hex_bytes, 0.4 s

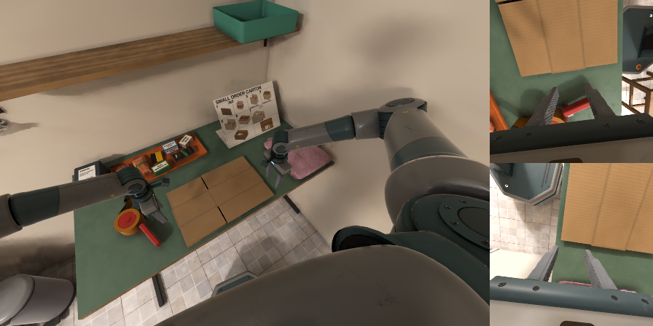R 138 732 466, 1 100 0, -54 0 84, 60. L -353 732 296, 0 100 0, 53 0 -85, 60. Base. Head -22 52. Camera 1645, 0 79 61, 100 0 0

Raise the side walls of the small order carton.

7D191A8BE80080080088B80D7F68B980080080088E800800800800800
